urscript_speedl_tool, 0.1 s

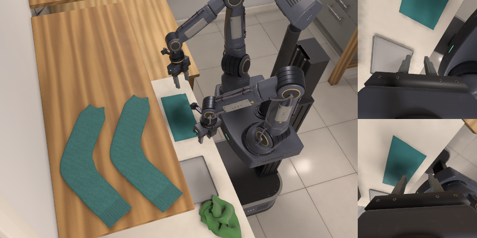R 59 1343 1154, 21 96 -21, 64 3 77, 58. L 155 1348 842, -1 100 0, 81 1 59, 36. Base. Camera 1466, 3 82 57, 100 -3 0

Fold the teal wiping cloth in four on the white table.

speedl(in_tool([0.012, -0.006, -0.018, -0.18, 0.05, -0.13]), a=5) # right
rq_move(120) # right
speedl(in_tool([-0.017, -0.013, -0.018, 0.00, 0.00, 0.00]), a=5) # left
rq_move(172) # left
set_base([0.000, 0.000, 0.00])
